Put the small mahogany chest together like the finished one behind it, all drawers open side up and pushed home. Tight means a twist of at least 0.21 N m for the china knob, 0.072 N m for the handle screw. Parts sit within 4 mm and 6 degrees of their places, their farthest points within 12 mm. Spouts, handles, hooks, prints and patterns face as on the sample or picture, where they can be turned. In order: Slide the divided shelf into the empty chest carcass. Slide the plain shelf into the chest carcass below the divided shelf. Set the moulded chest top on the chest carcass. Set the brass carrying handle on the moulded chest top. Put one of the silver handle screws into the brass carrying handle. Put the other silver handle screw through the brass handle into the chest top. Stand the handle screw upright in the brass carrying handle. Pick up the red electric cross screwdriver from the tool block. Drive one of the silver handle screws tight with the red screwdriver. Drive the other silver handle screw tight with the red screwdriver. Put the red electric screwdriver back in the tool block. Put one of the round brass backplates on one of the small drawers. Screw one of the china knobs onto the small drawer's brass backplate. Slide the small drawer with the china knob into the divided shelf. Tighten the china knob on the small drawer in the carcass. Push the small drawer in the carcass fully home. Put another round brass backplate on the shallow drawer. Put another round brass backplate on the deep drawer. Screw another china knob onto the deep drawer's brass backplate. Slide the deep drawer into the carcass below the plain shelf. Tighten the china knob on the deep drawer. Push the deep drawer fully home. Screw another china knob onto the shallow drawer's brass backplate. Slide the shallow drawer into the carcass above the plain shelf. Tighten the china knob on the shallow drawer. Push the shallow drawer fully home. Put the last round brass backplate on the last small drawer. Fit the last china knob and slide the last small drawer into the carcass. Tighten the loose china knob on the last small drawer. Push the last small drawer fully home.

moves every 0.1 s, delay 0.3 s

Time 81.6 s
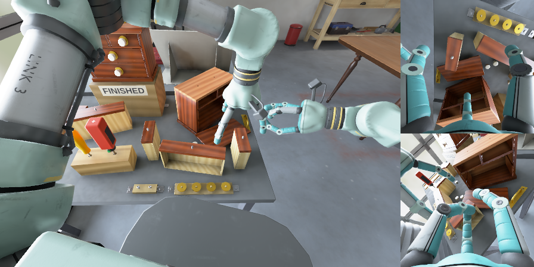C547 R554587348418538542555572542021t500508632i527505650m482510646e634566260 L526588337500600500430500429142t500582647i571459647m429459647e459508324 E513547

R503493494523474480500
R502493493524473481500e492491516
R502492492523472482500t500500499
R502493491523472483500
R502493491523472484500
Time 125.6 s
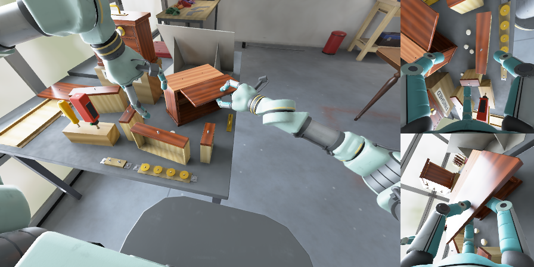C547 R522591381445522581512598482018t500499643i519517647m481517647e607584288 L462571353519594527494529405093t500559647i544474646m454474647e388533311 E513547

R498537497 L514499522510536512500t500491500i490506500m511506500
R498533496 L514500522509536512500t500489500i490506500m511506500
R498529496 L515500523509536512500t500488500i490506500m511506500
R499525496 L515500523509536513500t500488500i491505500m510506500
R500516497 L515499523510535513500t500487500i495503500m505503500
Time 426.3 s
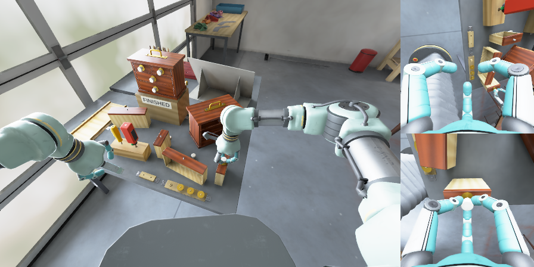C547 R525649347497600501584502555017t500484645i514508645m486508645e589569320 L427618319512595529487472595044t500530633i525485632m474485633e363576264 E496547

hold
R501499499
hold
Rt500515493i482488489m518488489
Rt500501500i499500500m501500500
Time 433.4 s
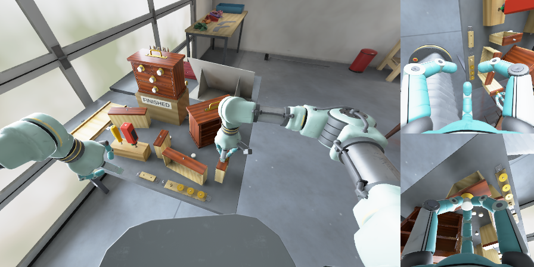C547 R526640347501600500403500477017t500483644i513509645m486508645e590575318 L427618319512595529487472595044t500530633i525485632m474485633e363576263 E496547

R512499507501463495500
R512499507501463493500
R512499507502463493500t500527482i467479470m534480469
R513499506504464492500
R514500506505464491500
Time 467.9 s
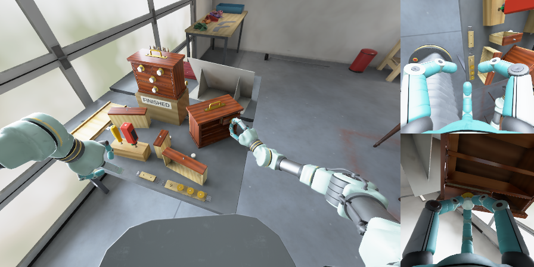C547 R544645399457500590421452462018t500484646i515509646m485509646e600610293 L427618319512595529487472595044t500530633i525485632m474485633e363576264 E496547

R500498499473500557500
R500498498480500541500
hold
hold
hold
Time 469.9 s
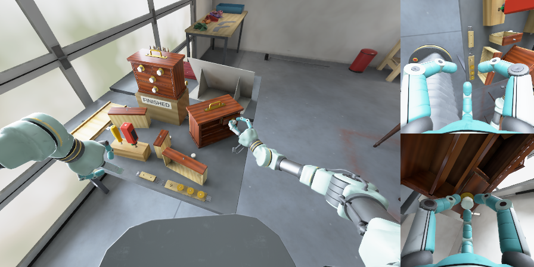C547 R544645399456500590492400496031t500476646i520512646m479512647e600610293 L427618319512595529487472595044t500530633i525485632m474485633e363576264 E496547

R500498499529500442500
R500499498529500441500
R500499498529500440500
R500499498529500440500
R501498499530500440500
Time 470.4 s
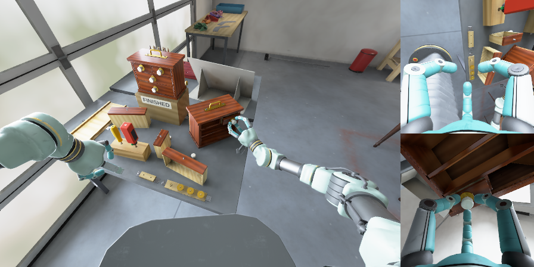C547 R544645399456500590433433467031t500476646i520512646m479512647e600609293 L427618319512595529487472595044t500530633i525485632m474485633e363576264 E496547

R501498499530500440500
R500498499530500441500
R500498499529501441500e498498503
R500498499530501441500
R500498499530500440500
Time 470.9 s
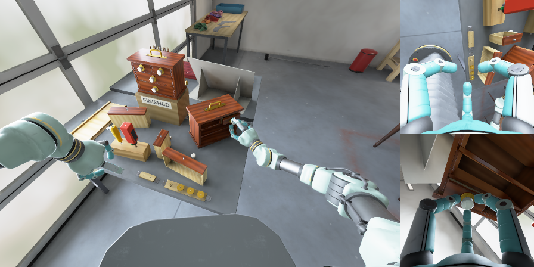C547 R544645399456500590413523457031t500476646i520512646m479512647e601609293 L427618319512595529487472595044t500530633i525485632m474485633e363576264 E496547

R500499498529500440500
R500498498529500440500
R501498498529500440500
R501498499530500440500
R500499499530500440500
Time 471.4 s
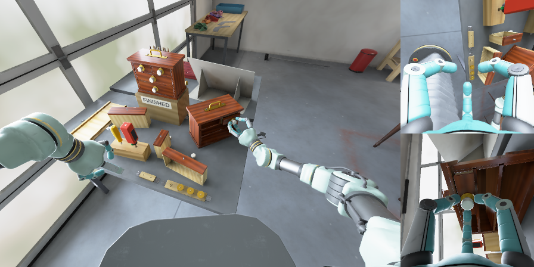C547 R544645399456500590459589480031t500476646i520512646m479512647e601609294 L427618319512595529487472595044t500530633i525485632m474485633e363576264 E496547

R500498499530500441500
R500498498529500441500
R500498498529500441500
R500499498529500440500e498497504
R500499499530500440500
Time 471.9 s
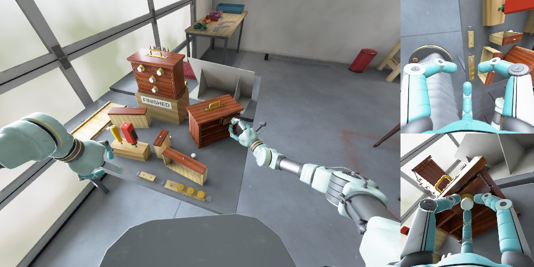C547 R544645399456500590549584524031t500476646i520512646m479512647e601609294 L427618319512595529487472595044t500530633i525485632m474485633e363576264 E496547

R500498499528500443500
R500498499521500460500
R500498499511500478500
hold
hold
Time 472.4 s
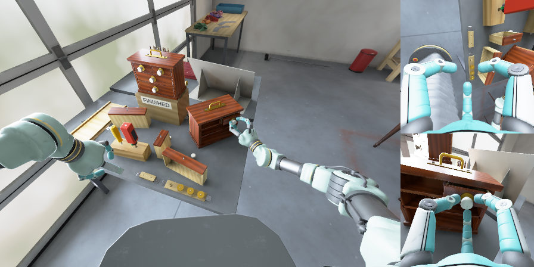C547 R544645399456500590589514544031t500476646i520512646m479512647e601608294 L427618319512595529487472595044t500530633i525485632m474485633e363577264 E496547

hold
hold
Rt500507500i496498500m507496500
R500498499t500509500m508495500
Rt500504500i496498500m504497500
Rt500498500i496497500m501499500
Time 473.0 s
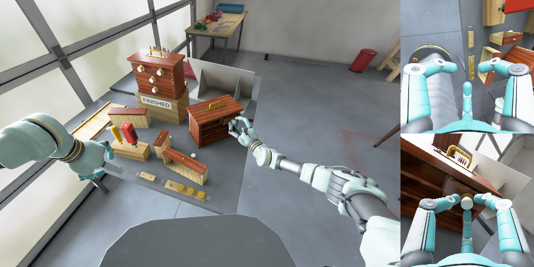C547 R544645399456500590590501544026t500480646i519511647m482511647e601608294 L427618319512595529487472595044t500530633i525485632m474485633e363577264 E496547

Ri496497500
Rt500506498i493496497m509495496
Rt500519491i479488486m524487485
Rt500525487i472484479m531483478
Rt500522487i474485480m529484479
R500498498t500521488i475486482m527484480
Rt500520489i476487483m527484481
hold
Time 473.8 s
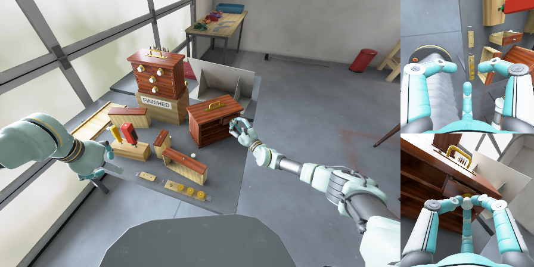C547 R544645399456500590590501544017t500484646i514508646m486509646e601608294 L427618319512595529487472595044t500530633i525485632m474485633e363577264 E496547

hold
R500498499t500519490
R500498499495500510500m526485482
R500498499486500529500
R500498498478500547500
R500498498473500557500
R501498498471500559500i476488484
R501498498470500560500
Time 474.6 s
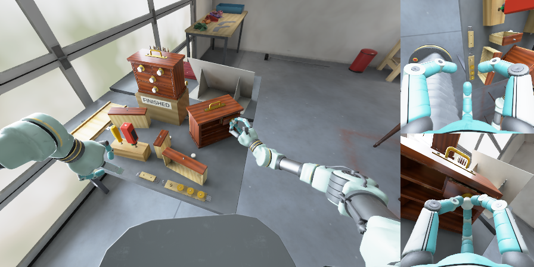C547 R544645399456500590588520543017t500484646i514508646m486509646e601608294 L427618319512595529487472595044t500530633i525485632m474485633e363577264 E496547

R501498498470500560500
R500498498470500561500
R500498499471500560500
R500498499471500560500
R500498499471500560500
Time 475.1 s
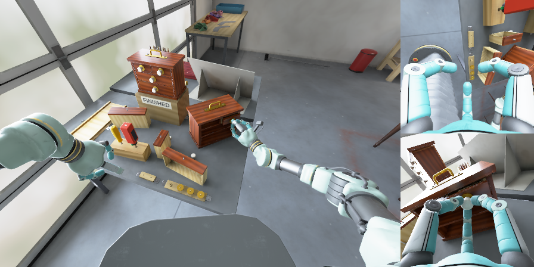C547 R544645399456500590536592518017t500484646i514508646m486509646e601609293 L427618319512595529487472595044t500530633i525485632m474485633e363577264 E496547

R500498499470500561500
R500498499470500561500
R500498499470500560500
R500498499470500560500
R500498499470500560500
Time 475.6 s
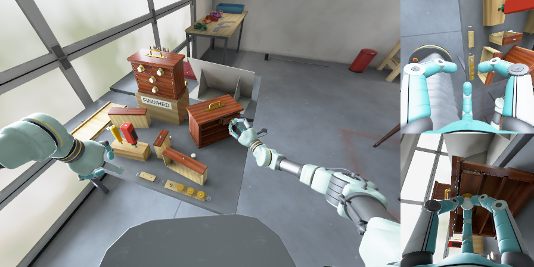C547 R544645399456500590453585477017t500484646i514508646m486509646e600610293 L427618319512595529487472595044t500530633i525485632m474485633e363577264 E496547

R500498499470500560500
R500499499470500560500i475490484m525483482
R500499499470500561500
R500499499470500561500t500520489i472490482m524481481
R500499499470500561500t500522487i468489479m526479478
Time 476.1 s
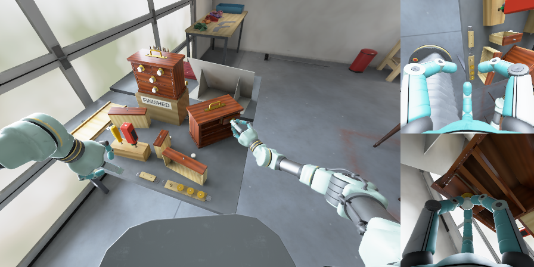C547 R544645399456500590410495456017t500484646i516507646m487510646e600610293 L427618319512595529487472595044t500530633i525485632m474485633e363577264 E496547

R500499499470500560500t500525485i464488475m527476475
R500499498476500550500t501526484i461489473m526474474
R500499498485500532500t501525484i460492473m524471474
R499498498t501524485i460496475m521469475
R499498498t501523486i460498475m519467476
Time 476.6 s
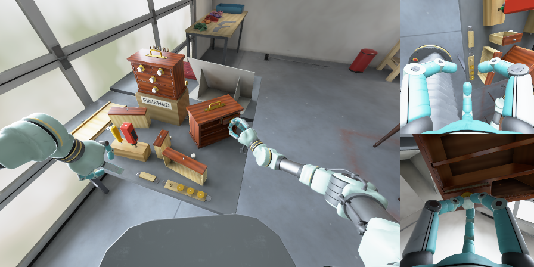C547 R544645400456500590445421474017t500485645i519502646m493514645e600610293 L427618319512595529487472595044t500530633i525485632m474485633e363577264 E496547

Rt501523486i459499475m518466476
Rt502523486
R499498498499500503500t502523486i459500475m517465475
R499498498495500511500t502523486i458501475m517464475
R499498498490500520500t502523486i458502475m517463475
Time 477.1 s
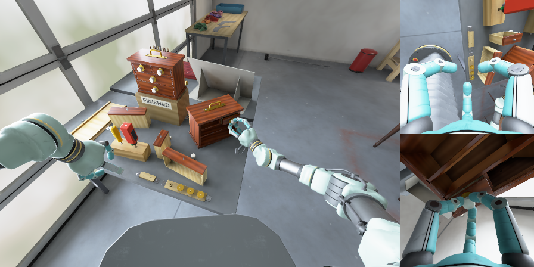C547 R544645399456500590461410481017t500486645i519502645m494515645e600610293 L427618319512595529487472595044t500530633i525485632m474485633e363577264 E496547

R499498498491500519500t502523486i457502474
Rt502523486i457503474m517462474
R501498499498500505500t503523486m518460473
Rt503523486i459504475m517459473
Rt503523486
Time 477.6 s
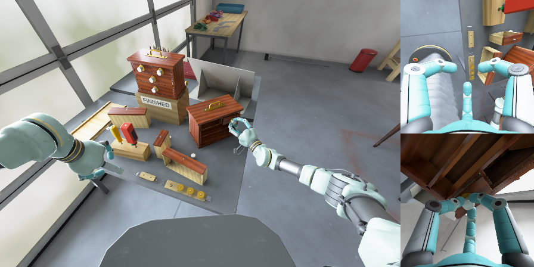C547 R543645399456500590478403489016t500486645i516502645m492516645e600610293 L427618319512595529487472595044t500530633i525485632m474485633e363577264 E496547

Rt503523486
Rt501512494i476501489m516478486
Rt500499500i499500500m501500500
Rt500499500i501501500m499501500
Rt500498500i502502500m497500500
Rt500497500i502503500m496500500
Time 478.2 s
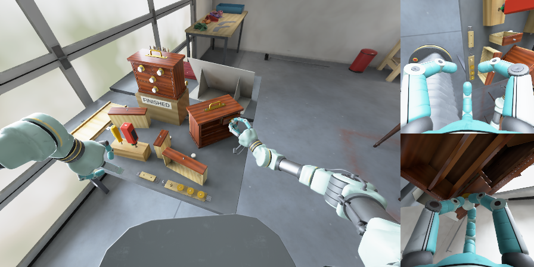C547 R544645399456500590479403490017t500485645i517501645m493516645e600610293 L427618319512595529487472595044t500530633i525485632m474485633e363577264 E496547

Rt500493500i504507500m490501500
Rt500491501i505508501m489499501
Rt500494501i502508501m491497501
Rm495496501
Rm497497500
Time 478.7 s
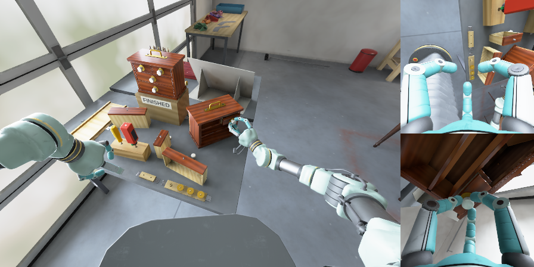C547 R544645399456500590480403490028t500479645i521506646m486518646e600610293 L427618319512595529487472595044t500530633i525485632m474485633e363577264 E496547

hold
Ri500501500
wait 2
R500498499499500503500
R500498499496500509500
R499498503494500512500
R495498509
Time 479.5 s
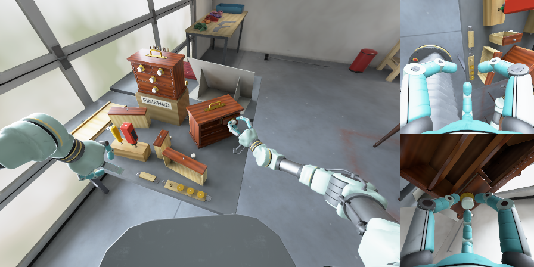C547 R544645399456500590480403490035t500474646i522513646m478513646e600610293 L427618319512595529487472595044t500530633i525485632m474485633e363577264 E496547

R492498515
R490498518
R492498517
R493498513
R496498509
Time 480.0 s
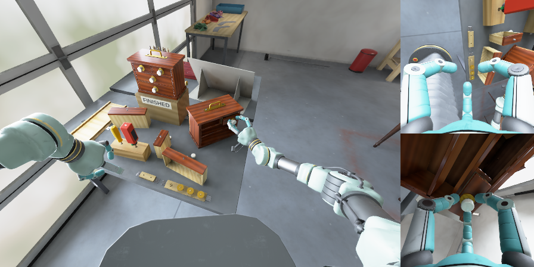C547 R542645403456500590491401496035t500474646i522513646m478513646e596610296 L427618319512595529487472595044t500530633i525485632m474485633e363577264 E496547

hold
hold
hold
Rm499500501
hold
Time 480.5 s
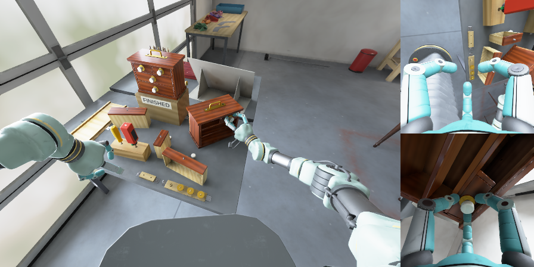C547 R540645408456500590491401495035t500474646i522513646m478513646e592609300 L427618320512595529487472595044t500530633i525485632m474485633e363577264 E496547

Ri501500501
hold
Rt500498500i503502501m497501501
R503499492 L507506500498498500500
R509499480m496501501 L515515502496495500500
R516497465498500499500i503502501e535500475 L528529505494490499500
R521494453495500498500i501500500m499500500e547495466 L540539508492487499500
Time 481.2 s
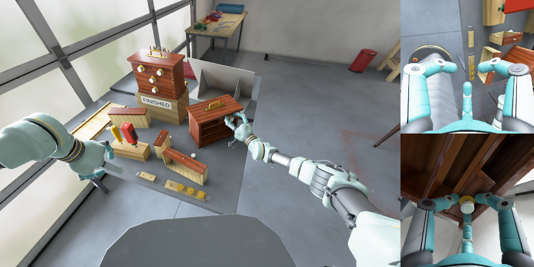C547 R540645407456500590491401495039t500473646i524514647m476513647e592609299 L428619320512595528486473595044t500530633i525485632m474485633e363577264 E496547

R521489451491500496500i500500499m501500499e550488466 L543540508492486500500
R515486455488499494500e545480473 L538535507493488501500
R510483461487499493500i499500500e539468487 L530528506495490501500
R506484464486498493500e535457497 L526526505496492500500
R506483464485499492500 L526526506496492500500
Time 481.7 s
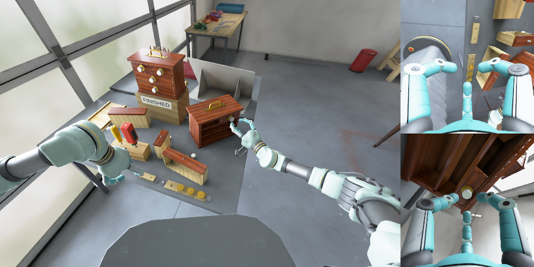C547 R547643391457510590487401504040t500472646i525514646m476514647e610606286 L441633322508598520471483594044t500530633i525485632m474485633e374587278 E496547

R508482460482499491500 L529529507495490500500
R510481456480499490500 L532532507494489500500
R511479453478499489500 L535535507494489501500
R511478450476499489500 L538538507494488501500
R511475447474500488500e515435499 L539541508494488501500
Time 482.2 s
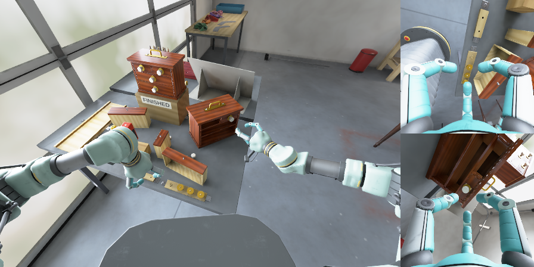C547 R551636373458538583474408529040t500472646i524514647m476514646e624585285 L454647326505599513457491590044t500530633i525485632m474485633e386595287 E496547

R511474445473500487500 L538542508494487501500
R510473444472499486500 L536542508494487501500
R510473443471499486500 L533540506494488502500
R509472442470499486500 L526536504495490502500e539522503
R509472444470499486500 L519529503497493501500
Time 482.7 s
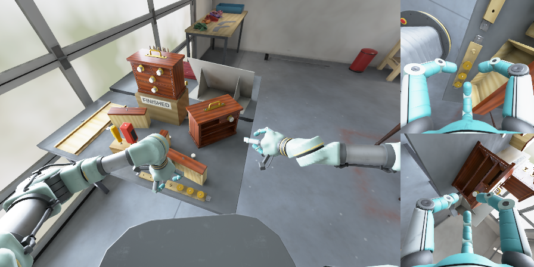C547 R555628353466568565461427556040t500472646i524514647m476514646e631560283 L468663329502600505443497582044t500530633i525485632m474485633e404606294 E496547

R507476452474499487500 L511518501
R505481463479499489500e493475507 L505507500500498500500
R502488478487499493500e495487506
L499499499
hold
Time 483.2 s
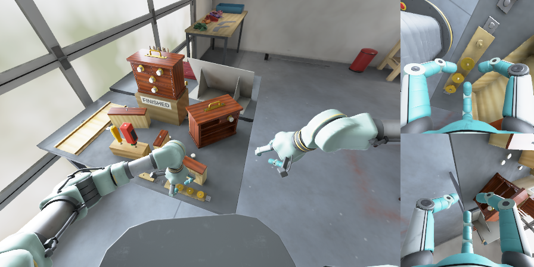C547 R559619330481592533449462577040t500472646i524514647m476514646e631544282 L476674330500600500435500576044t500530633i525485632m474485633e415613295 E496547

hold
hold
hold
hold
hold
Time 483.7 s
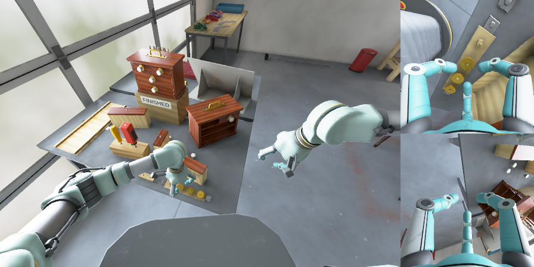C547 R560618328483595527448468579040t500472646i524514647m476514646e631542283 L476674330500600500435500576044t500530633i525485632m474485633e416612295 E496547

hold
L498498499
R498499499 L497498499
hold
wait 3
Rt500499500i499499500 L499507500
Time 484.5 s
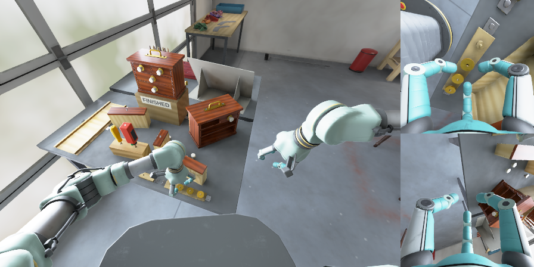C547 R560618328483595527448468579040t500472646i524514647m476514646e630542283 L476674330500600500435500576044t500530633i525485632m474485633e415612295 E496547

Rt500503499i495497498m504498498 L499515500
Rt500501500i499499500m501499500 L499521500
Rt500502500i497498499m503498500 L500519499
Rt500505499i494496498m506496498 L499512499
Rt500501500i499499500m501500500
Rt500498501i503502501m497502501 L499501499
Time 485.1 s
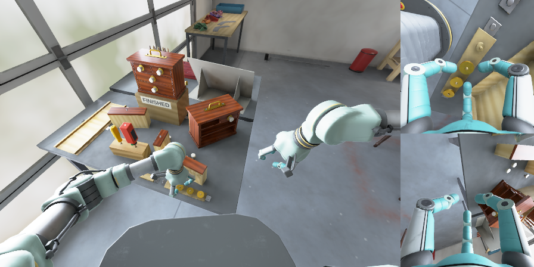C547 R560618328483595527448468579035t500474646i522513646m478513646e630542283 L476680330500600500435500576044t500530633i525485632m474485633e417615293 E496547

Rt500497501
hold
hold
Lt500494500i496502500m505502500
L499499498
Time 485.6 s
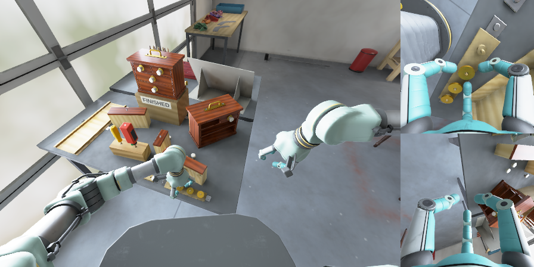C547 R560618328483595527448468579036t500474646i522513646m477513646e630542283 L476682331500600500435500576044t500530633i525485632m474485633e417616292 E496547

Lt500495500i496503500m505503500
Lt500497500i496503500m505503500
Lt500497500i496503500m505503500
L499498499t500497500i496502500m505503500
Lt500497500i496502500m505503500
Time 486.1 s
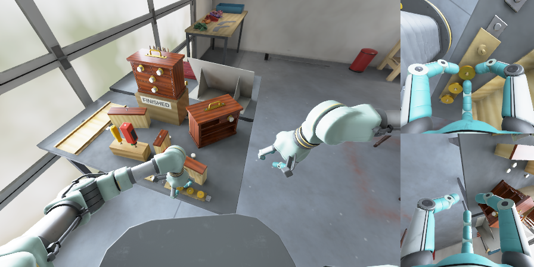C547 R560618328483595527448468579037t500474646i522513646m477513646e630542283 L476682330500600500435500576031t500524633i521488632m480488633e417616292 E496547

Lt500496500i500499500m500500499
Lt500500499i498501499m502501498
Lt500499498i496503497m505503496
Lt500499498i495504497m506504497
Li496502498m505503497
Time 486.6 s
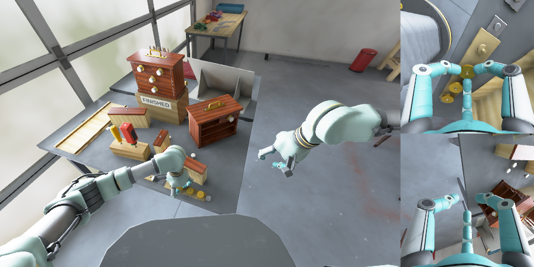C547 R560618328483595527448468579037t500474646i522513646m477513646e630542283 L476681330500600500435500576025t500520633i518489633m483490633e417616292 E496547

Li495502498m506503497
hold
Li496502498m505502497
Li495502498m506503497
Lt500497499
Lt500497498i494503497m507504496
L499498499
L499493499
L499486499
L499477499
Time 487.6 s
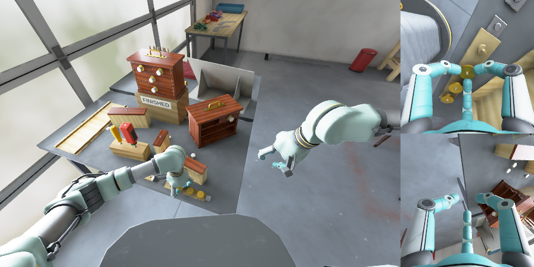C547 R560618328483595527448468579037t500474646i522513646m477513646e630542283 L476681330500600500435500576025t500521632i518490633m482490633e417616292 E496547

L498471497
L496468488
L493466476
L489458466500501500500
L488449463500503500500
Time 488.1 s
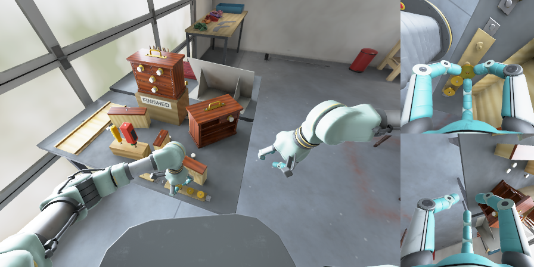C547 R560618328483595527448468579037t500474646i522513646m477513646e630542283 L475673329500600500435500576025t500521632i518490633m483491633e414612295 E496547

L492439481500504500500e482462517
L498436505499504500500e496456526
L508444535499503500500e513460531
L515459554499503500500
L518479564499503500500
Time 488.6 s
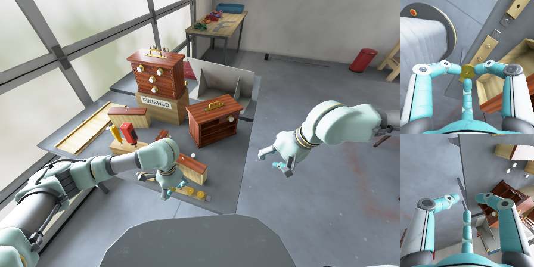C547 R560618328483595528448468579037t500474646i522513646m477513646e631542283 L472652320500600501437499578025t500522632i518490633m483491633e405599300 E496547

L518493565
L515504556
R499498498 L512508543501501500500
L507507525
hold
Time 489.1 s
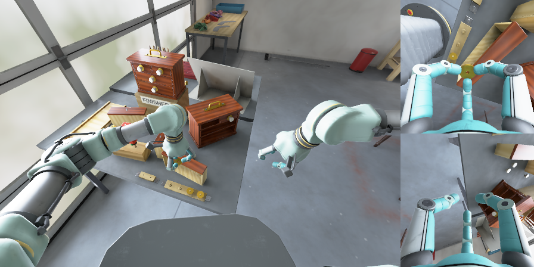C548 R560618328483595527448468579037t500474646i522513646m477513646e630542283 L479643346500600499440501580025t500522632i518490633m483491633e418591309 E496547

L499501502
hold
Li494504496
hold
hold
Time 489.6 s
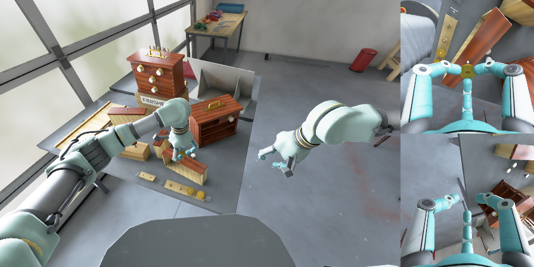C547 R560618328483595528448468579037t500474646i522513646m477513646e630542283 L481645351500600500441500580025t500522632i518490633m483491633e423592311 E496547

L500508499e506511496
L500517499
L500521498
L499517498i494504496m505504497
L499511498
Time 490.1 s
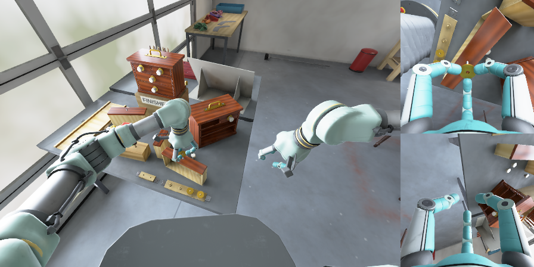C547 R560618328483595527448468579037t500474646i522513646m477513646e630542283 L481648351500600500441500580025t500522632i518490633m484491633e424594310 E496547

L499507499
hold
hold
hold
hold
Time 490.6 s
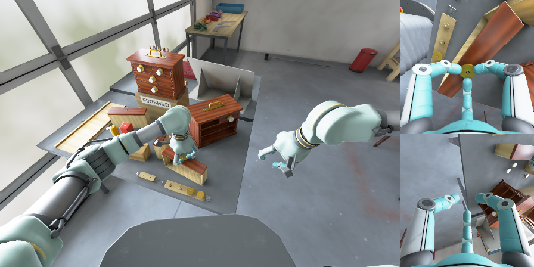C547 R560618328483595527448468579037t500474646i522513646m477513646e630542283 L481653351500600500441500580025t500522632i518490633m484491633e425598308 E496547

hold
L500501498
L500503498
L500505498
L499505499
L499503499
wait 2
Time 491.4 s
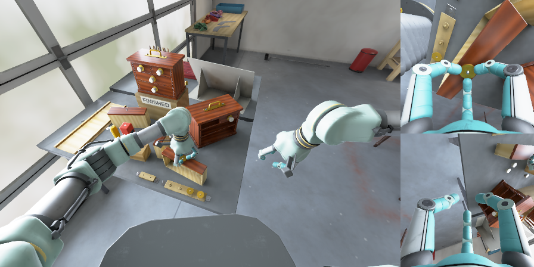C547 R560618328483595527448468579037t500474646i522513646m477513646e630542283 L481655351500600500441500580025t500522632i518490632m484491633e426599307 E496547

Lt500497499i496503498m503503498
Lt500499499i498501499m501501499
Lt500501500i501500500m499500500
Lt500502500i502499500m498499500
Lt500504500i503498500m497498500
Lt500505500i504497500m496497500
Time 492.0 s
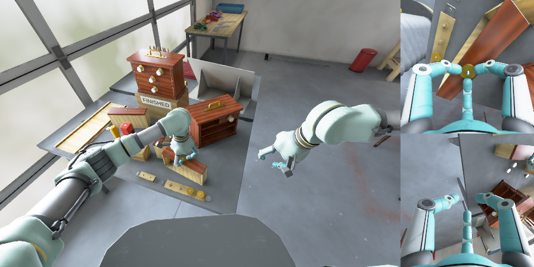C547 R560618328483595527448468579037t500474646i522513646m477513646e630542283 L481655351500600500441500580026t500522632i518491632m483491632e426599307 E496547

Lt500506500i507495500m490494500
Li507495501m490494501
Li506496501m491494501
Lt500500501i502498501m496497501
L499497499t500500501i495502498m504502499
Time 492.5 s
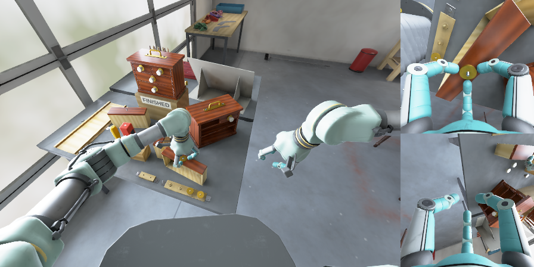C547 R560618328483595527448468579037t500474646i522513646m477513646e630542283 L481656351500600500440500580042t500529632i525486632m476486632e426600307 E496547

L499487497t500495499i488506495m511507496
L497476492t500489495i483510491m517510492
L493470475t500501500i503499502m497498502
L488474455500499500500m492495504
L486485438
